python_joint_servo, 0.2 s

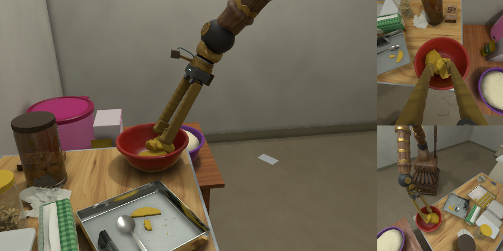R joints -8 39 100 52 29 88, 978 264 97, 29 43 -86, 83 -55 0, 46. Camera 426 906 539, 52 -73 -44, -81 -58 1
arm.servo_j([-0.145, 0.677, 1.744, 0.899, 0.512, 1.544])
arm.gripper.move(0.046)

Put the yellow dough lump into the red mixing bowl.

arm.servo_j([-0.134, 0.639, 1.747, 0.837, 0.542, 1.604])
arm.gripper.move(0.056)
